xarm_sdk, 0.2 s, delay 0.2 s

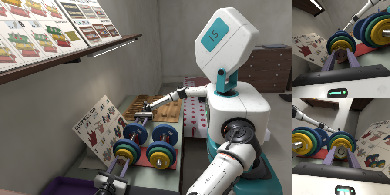R 545 -89 100, -1 100 0, 100 1 -3, 44. L 544 188 99, 5 -99 -9, -96 -2 -28, 45. Base. Camera 220 764 695, 26 -88 -40, -97 -24 -10
right.set_servo_cartesian([545.5, -89.1, 99.6, -81.8, -88.3, -7.4])
right.set_gripper_position(295)
left.set_servo_cartesian([544.5, 188.5, 99.4, -108.2, -72.6, -160.0])
left.set_gripper_position(298)
base.move(0.0, 0.0, 0.0)

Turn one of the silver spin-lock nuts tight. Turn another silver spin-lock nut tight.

right.set_servo_cartesian([545.6, -90.3, 100.7, -90.0, -58.0, 1.0])
right.set_gripper_position(381)
left.set_servo_cartesian([544.1, 189.5, 100.5, -97.1, -42.8, -173.2])
left.set_gripper_position(378)
base.move(-0.1, 0.0, 0.0)
